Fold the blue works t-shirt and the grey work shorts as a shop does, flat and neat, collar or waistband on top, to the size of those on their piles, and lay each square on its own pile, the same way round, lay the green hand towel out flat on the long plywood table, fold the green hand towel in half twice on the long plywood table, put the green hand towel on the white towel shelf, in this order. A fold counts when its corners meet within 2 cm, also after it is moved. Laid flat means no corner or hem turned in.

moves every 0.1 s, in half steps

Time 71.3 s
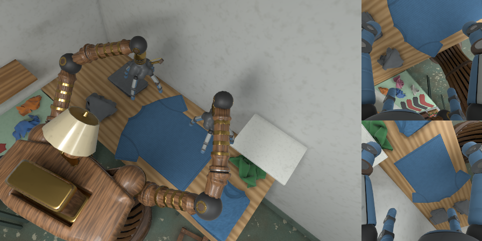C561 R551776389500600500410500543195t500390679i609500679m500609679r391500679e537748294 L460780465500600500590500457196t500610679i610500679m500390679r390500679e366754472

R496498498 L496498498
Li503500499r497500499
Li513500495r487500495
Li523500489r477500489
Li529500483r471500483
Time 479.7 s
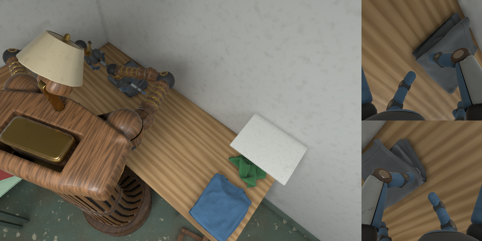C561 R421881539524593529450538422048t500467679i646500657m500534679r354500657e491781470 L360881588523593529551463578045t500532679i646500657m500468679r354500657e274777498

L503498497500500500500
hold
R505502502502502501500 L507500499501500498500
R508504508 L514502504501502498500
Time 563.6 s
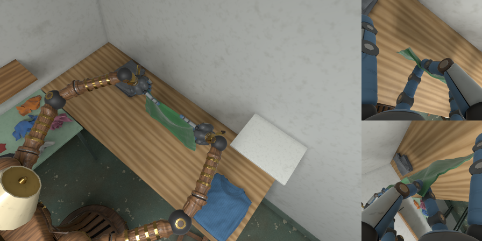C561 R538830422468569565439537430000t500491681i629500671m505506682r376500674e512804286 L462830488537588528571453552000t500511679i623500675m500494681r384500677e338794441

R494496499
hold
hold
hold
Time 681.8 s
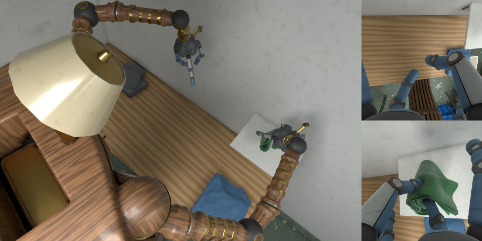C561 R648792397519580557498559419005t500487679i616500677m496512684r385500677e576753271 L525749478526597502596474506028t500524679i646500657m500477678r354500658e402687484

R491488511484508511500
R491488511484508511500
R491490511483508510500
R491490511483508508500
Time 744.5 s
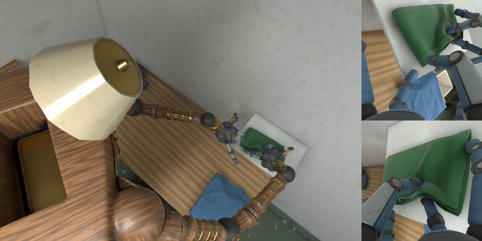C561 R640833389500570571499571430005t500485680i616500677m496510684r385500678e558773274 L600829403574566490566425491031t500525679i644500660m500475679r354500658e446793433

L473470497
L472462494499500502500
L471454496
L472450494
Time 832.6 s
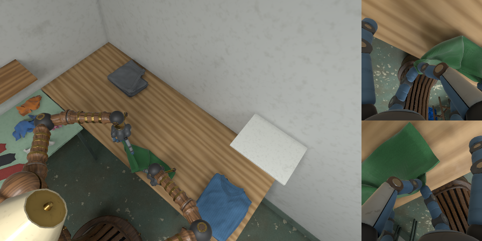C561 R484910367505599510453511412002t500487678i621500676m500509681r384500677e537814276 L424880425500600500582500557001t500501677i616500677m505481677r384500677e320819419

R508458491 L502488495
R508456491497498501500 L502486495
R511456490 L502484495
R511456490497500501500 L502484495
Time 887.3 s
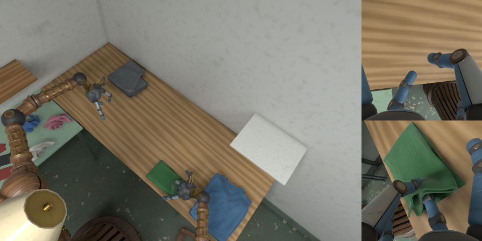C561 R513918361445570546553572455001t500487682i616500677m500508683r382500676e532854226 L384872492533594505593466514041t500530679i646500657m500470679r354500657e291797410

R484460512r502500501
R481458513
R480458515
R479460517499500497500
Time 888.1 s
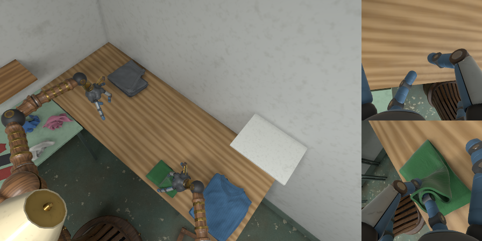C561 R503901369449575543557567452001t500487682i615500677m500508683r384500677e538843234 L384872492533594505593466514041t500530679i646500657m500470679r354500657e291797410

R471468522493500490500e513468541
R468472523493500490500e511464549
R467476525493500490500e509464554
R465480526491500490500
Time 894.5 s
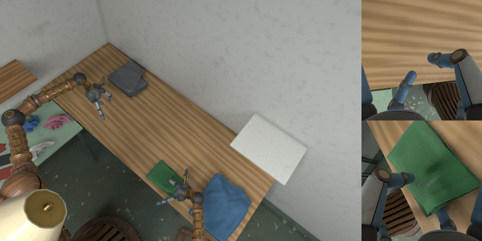C561 R505919358447572545555569454046t500467679i646500657m500532679r354500658e532854223 L384872492533594505593466514041t500530679i646500657m500470679r354500657e291797410

R491498485498508499500e496506485
R494500484498510499500
R496500483498512499500
R496500483498512499500
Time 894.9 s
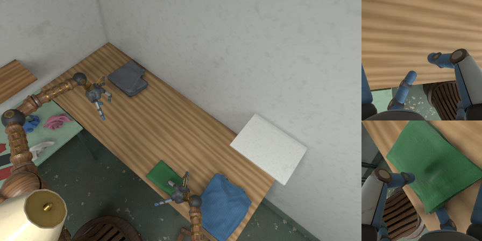C561 R504919355451573548552568449046t500467679i646500657m500532679r354500658e531854218 L384872492533594505593466514041t500530679i646500657m500470679r354500657e291797410

R495500481498510499500
R495498481499510497500
R497498481499510497500
R495498481
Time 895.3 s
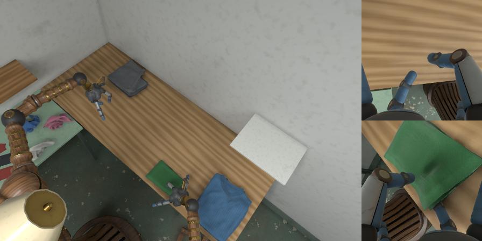C561 R503919352457575551549567444046t500467679i646500657m500532679r354500658e530854212 L384872492533594505593466514041t500530679i646500657m500470679r354500657e291797410

R497498481
R497500481
R498500479
R499498478
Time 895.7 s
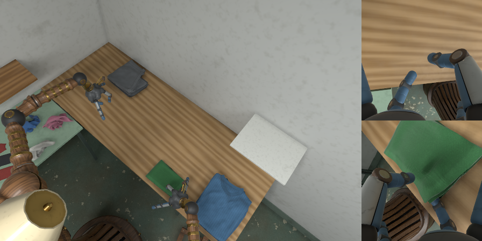C561 R503919348457575551548567443046t500467679i646500657m500532679r354500658e530854208 L384872492533594505593466514041t500530679i646500657m500470679r354500657e291797410

R497498477
R499500478
R502500477
R502498477
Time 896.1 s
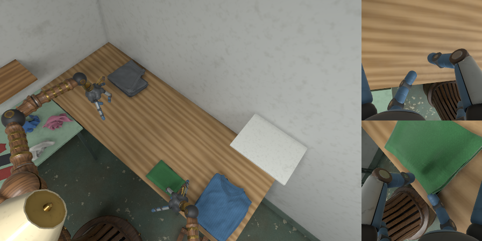C561 R503919343457575551548567443046t500467679i646500657m500532679r354500658e529853203 L384872492533594505593466514041t500530679i646500657m500470679r354500657e291797410

R502496475
R502496475
R504496476
R505494478
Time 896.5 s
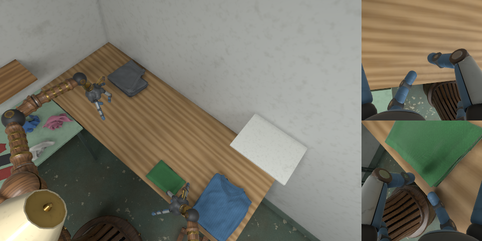C561 R504918338457575551548567443046t500467679i646500657m500532679r354500658e527853198 L384872492533594505593466514041t500530679i646500657m500470679r354500657e292797410

R505492485
R505488489496502498500
R503484493492504494500
R502482495491504492500
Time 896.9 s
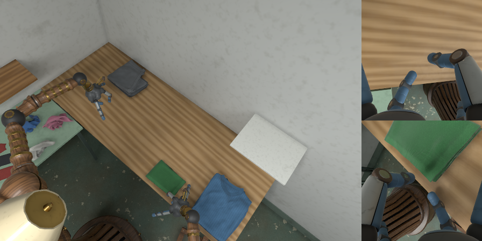C561 R505916336459577549549564441046t500467679i646500657m500532679r354500658e529849197 L384872492533594505593466514041t500530679i646500657m500470679r354500657e292797410

R500478496491502492500
R499474497491502492500e519476517
R499474497492502494500e516478518
R501484498
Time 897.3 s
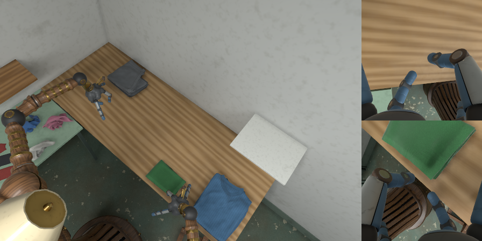C561 R505911335465582544551557435046t500467679i646500657m500532679r354500658e533843200 L384872492533594505593466514041t500530679i646500657m500470679r354500657e292797410

R501494498498500499500
hold
hold
R502488510495498496500t500498500m500503499
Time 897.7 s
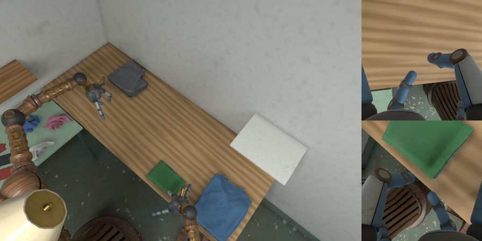C561 R505911335465583544551556435046t500467679i646500657m500532679r354500658e533842200 L384872492533594505593466514041t500530679i646500657m500470679r354500657e292797410

R507478523489496491500t500492500m500508499
R509474530486496487500t500487500m500514500
R508478532486496487500t500484500m500517500
R507480534486496487500t500483500m500518500
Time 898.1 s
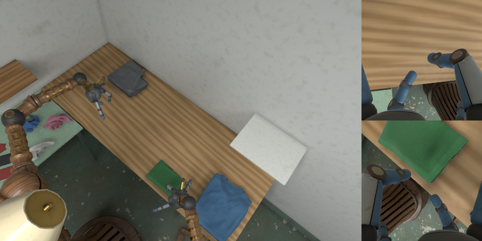C561 R507906341471589534558545432072t500454679i646500657m500545679r354500658e540834214 L384873493533594505593466514041t500530679i646500657m500470679r354500657e292797410

R506482536485496489500t500486500m500515500
R507486538487494490500t500492500
R506492540488494488500
R508496543487496490500
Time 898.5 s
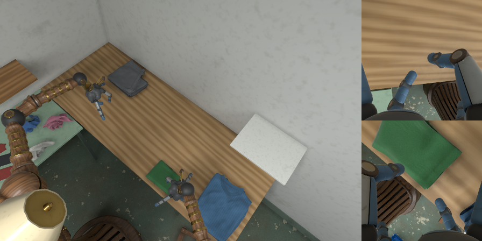C561 R509904350478595523564532430099t500440679i646500657m500559679r354500658e544825231 L384872492533594505593466514041t500530679i646500657m500470679r354500657e291797410

R507498549488498493500
R506498555488498493500
R502500560488496493500
R503502563488496493500
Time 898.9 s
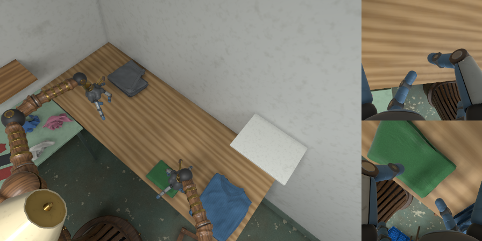C561 R510904362483598513567521429100t500440679i646500657m500560679r354500658e544820252 L384872492533594505593466514041t500530679i646500657m500470679r354500657e291797410

R505502563491496492500
R504504561491496492500
R504504556488498493500
R502504549488498493500
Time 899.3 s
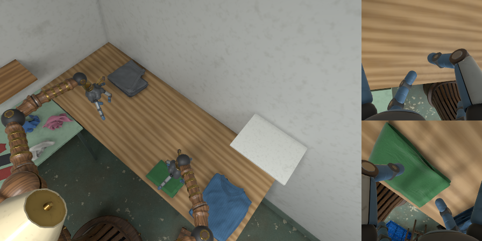C561 R511905376488599503570511429100t500440679i646500657m500560679r354500658e539817272 L384872492533594505593466514041t500530679i646500657m500470679r354500657e291797410

R503504543491496492500
R504508535494498493500
R505512528497498497500
R506516527499498497500
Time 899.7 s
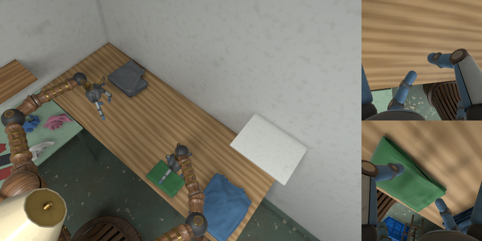C561 R512907385492600497571504430100t500440679i646500657m500560679r354500658e533816285 L384872492533594505593466514041t500530679i646500657m500470679r354500657e291797410

R507520525500500496500
R506524522500500496500
R504524517499498497500
R501524512499498497500
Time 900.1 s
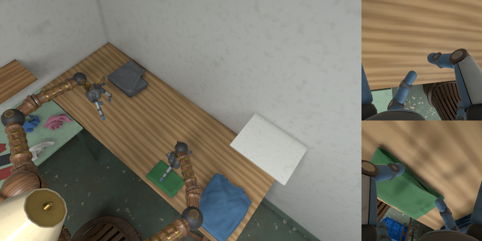C561 R513913391494600495572501431100t500440679i646500657m500560679r354500658e528818292 L384872492533594505593466514041t500530679i646500657m500470679r354500657e291797410

R502524505
R499522502501500498500
R501522498
R500522496
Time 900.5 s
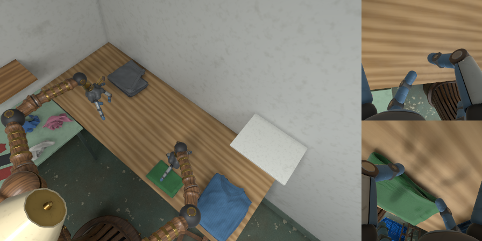C561 R513918392495600495572500431100t500440679i646500657m500560679r354500658e526821294 L384872492533594505593466514041t500530679i646500657m500470679r354500657e291797410

R500522496
R499520497
R499518497
R500514496
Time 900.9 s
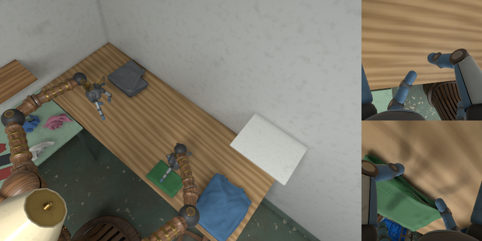C561 R513923392495600495572500431100t500440679i646500657m500560679r354500658e525823295 L384872492533594505593466514041t500530679i646500657m500470679r354500657e291797410

R498512495
R496510494
R496508494
R496506494
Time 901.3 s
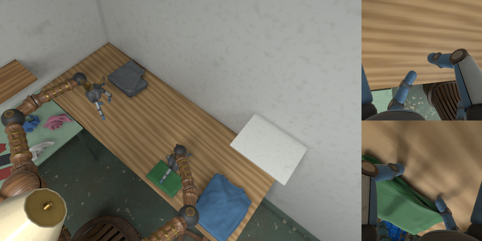C561 R513926391495600495572500431100t500440679i646500657m500560679r354500658e525825294 L384872492533594505593466514041t500530679i646500657m500470679r354500657e291797410

R494504493e494514504
R493502490
R492500488
R489500484500500500500
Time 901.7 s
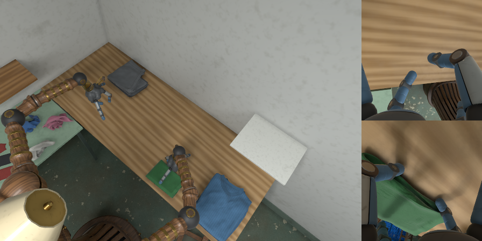C561 R511927390495600495572500431100t500440679i646500657m501560678r354500658e525826293 L384872492533594505593466514041t500530679i646500657m500470679r354500657e291797410

R488500482
R488500484
R488500484500498500500
R489500484500496500500m499500501
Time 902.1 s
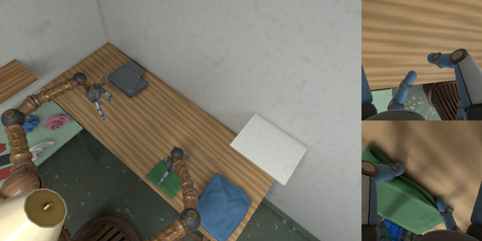C561 R509927387496600495573500431100t500440679i646500657m501560678r354500658e527826291 L384872492533594505593466514041t500530679i646500657m500470679r354500657e291797410

R489500484
R489500484499498502500
R489500486499496502500m498501500
R493500490
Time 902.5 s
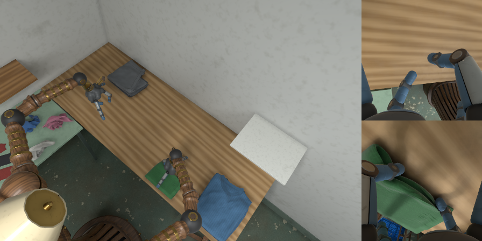C561 R506927384496600494575499433099t500440679i646500657m501559679r354500658e528826289 L384872492533594505593466514041t500530679i646500657m500470679r354500657e291797410

hold
Rm498501500
hold
Rm498501501
R498500495
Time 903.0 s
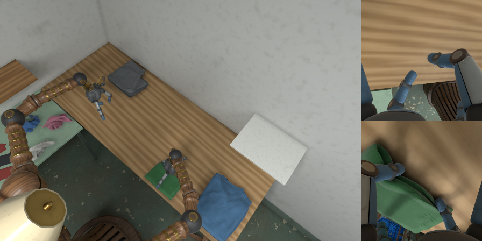C561 R506927384496600494575500434099t500440679i646500657m500559679r354500658e528826289 L384872492533594505593466514041t500530679i646500657m500470679r354500657e291797410

R496500494
R493500490502498501500
R490500487
R489500484502498501500
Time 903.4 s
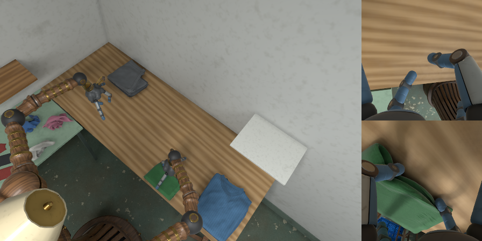C561 R504927382496600495576500435100t500440679i646500657m500560679r354500658e529825288 L384872492533594505593466514041t500530679i646500657m500470679r354500657e291797410

R487500481
R485500478499496502500
R485500480
R485500480501496503500m499501500
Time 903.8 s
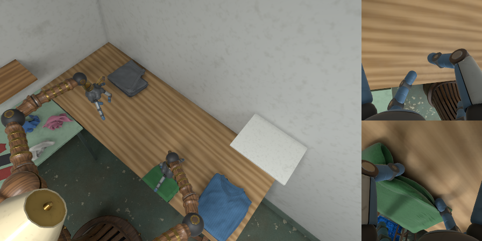C561 R501927378496600494578500437100t500440679i646500657m500560679r354500658e530825286 L384872492533594505593466514041t500530679i646500657m500470679r354500657e291797410

R485500480502496501500
R488500482
R491500485499498502500
R495500491
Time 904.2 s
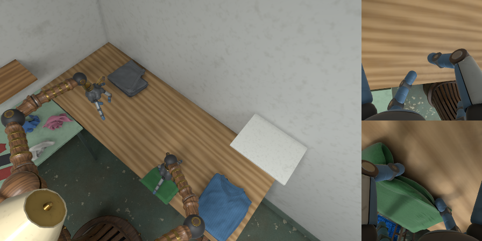C561 R499927375496600494579500439100t500440679i646500657m500560679r354500658e531825283 L384872492533594505593466514041t500530679i646500657m500470679r354500657e291797410

R496500494
R498500495502500501500
Rm499501500
R499500497
hold
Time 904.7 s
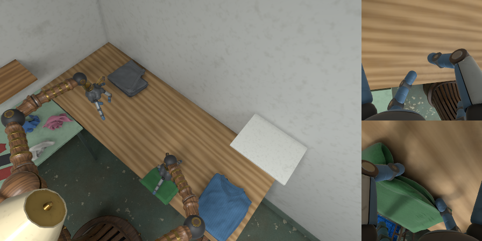C561 R499927375496600495579500439100t500440679i646500657m500560679r354500658e532825283 L384872492533594505593466514041t500530679i646500657m500470679r354500657e291797410

R499500497
hold
R498500495
R495500491500498500500
R493500490
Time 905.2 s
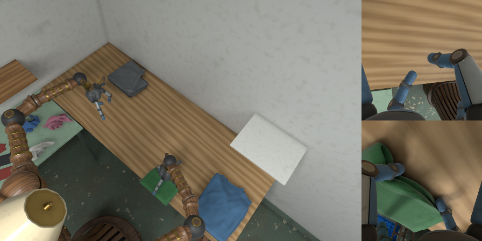C561 R498927374496600494580500440100t500440679i646500657m500560679r354500658e532825283 L384872492533594505593466514041t500530679i646500657m500470679r354500657e291797410

R494500489501496503500
R493500486501496503500
R490500487
R493500490502498501500
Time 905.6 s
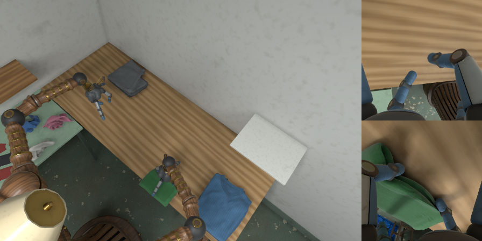C561 R496927372496600495581500441100t500440679i646500657m500560679r354500658e532825281 L384872492533594505593466514041t500530679i646500657m500470679r354500657e291797410

R497500492
R497500492499498502500m498500501
hold
hold
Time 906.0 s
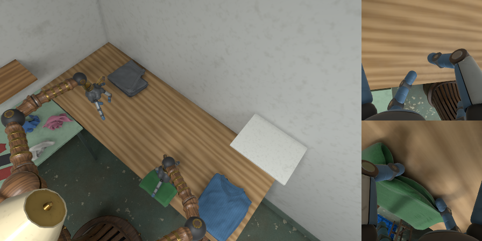C561 R496927371496600494582500443100t500440679i646500657m500560679r354500658e533825281 L384872492533594505593466514041t500530679i646500657m500470679r354500657e291797410

hold
hold
hold
hold
Re496514500
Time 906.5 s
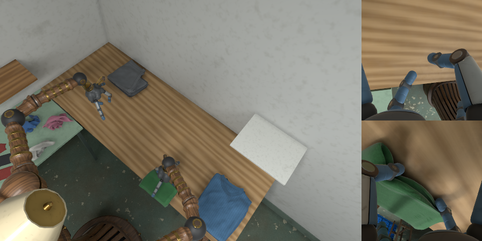C561 R496927371496600494582500443100t500440679i646500657m500560679r354500658e533825281 L384872492533594505593466514041t500530679i646500657m500470679r354500657e291797410

Rm498500500e493530495
Re490548489
Rm499500500e485562485
Re482562486
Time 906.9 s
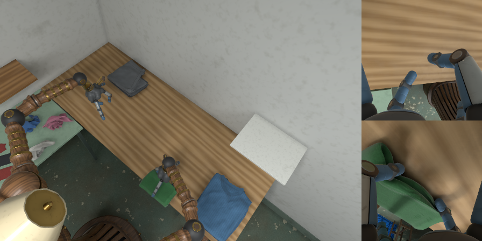C561 R496927371495600494582501443100t500440679i646500657m499560679r354500658e531834278 L384872492533594505593466514041t500530679i646500657m500470679r354500657e291797410

Rm501500500e479560489
Re476560490
Re475558491
Re474554495
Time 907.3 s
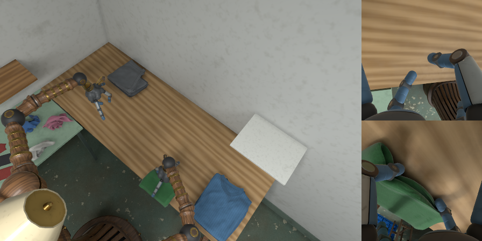C561 R496927371495600494582501442100t500440679i646500657m499560679r354500658e527846275 L384872492533594505593466514041t500530679i646500657m500470679r354500657e291797410

Re472552494
Re469552495
Rm501500500e466552498
Re465548500
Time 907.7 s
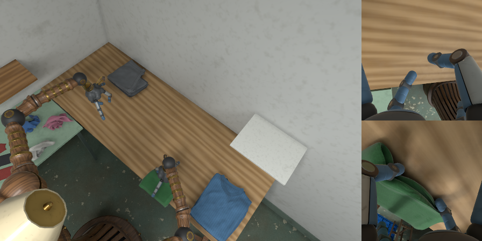C561 R496927371495600494582501442100t500440679i646500657m500560679r354500658e521858273 L384872492533594505593466514041t500530679i646500657m500470679r354500657e291797410

Re464544502
Re464544502
Re463542504
Rt500502500m500498500e463538505
